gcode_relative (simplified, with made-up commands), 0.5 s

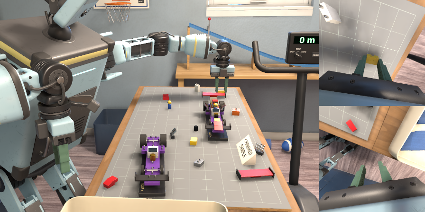R 333 -283 143, 0 0 -100, 85 -53 0, 38. L 396 744 45, 0 0 -100, 90 43 0, 32. Base. Camera 857 -782 528, -44 83 -34, 89 46 -1

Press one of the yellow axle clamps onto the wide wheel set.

T2 G91 G1 X-3.0 Y-103.7 Z47.5 A-0.5 B-0.2 C-13.8 S0.9
